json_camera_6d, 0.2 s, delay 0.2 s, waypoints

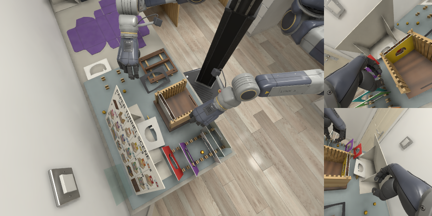R -109 -148 627, -1 47 88, -7 88 -47, 22, tips 15 28 124, 23 65 126, 6 65 125, -10 40 66, -21 39 60. L 157 38 655, 3 32 95, 90 -43 11, 16, tips 15 -32 124, 23 -62 125, 6 -63 125, -10 -41 63, -21 -39 57. Base. Camera 813, -1 -33 -94
{"right": {"position": [-0.109, -0.148, 0.627], "rotation": [0.998, 0.067, -0.020, -0.069, 0.881, -0.469], "gripper": 0.022, "thumb": [0.015, 0.028, 0.124], "index": [0.023, 0.065, 0.126], "middle": [0.006, 0.065, 0.125], "ring": [-0.010, 0.040, 0.066], "little": [-0.021, 0.039, 0.060]}, "left": {"position": [0.157, 0.038, 0.655], "rotation": [-0.442, -0.845, 0.301, 0.897, -0.428, 0.114], "gripper": 0.016, "thumb": [0.015, -0.032, 0.124], "index": [0.023, -0.062, 0.125], "middle": [0.006, -0.063, 0.125], "ring": [-0.010, -0.041, 0.063], "little": [-0.021, -0.039, 0.057]}, "base": [0.000, 0.000, 0.000]}

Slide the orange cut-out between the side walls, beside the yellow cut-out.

{"right": {"position": [-0.109, -0.149, 0.628], "rotation": [0.998, 0.068, -0.017, -0.068, 0.880, -0.469], "gripper": 0.021, "thumb": [0.015, 0.028, 0.124], "index": [0.023, 0.065, 0.126], "middle": [0.006, 0.065, 0.125], "ring": [-0.010, 0.040, 0.066], "little": [-0.021, 0.039, 0.060]}, "left": {"position": [0.247, 0.091, 0.657], "rotation": [-0.442, -0.845, 0.301, 0.896, -0.431, 0.106], "gripper": 0.016, "thumb": [0.015, -0.032, 0.124], "index": [0.024, -0.062, 0.125], "middle": [0.006, -0.062, 0.126], "ring": [-0.010, -0.040, 0.065], "little": [-0.022, -0.039, 0.058]}, "base": [0.000, 0.000, 0.000]}
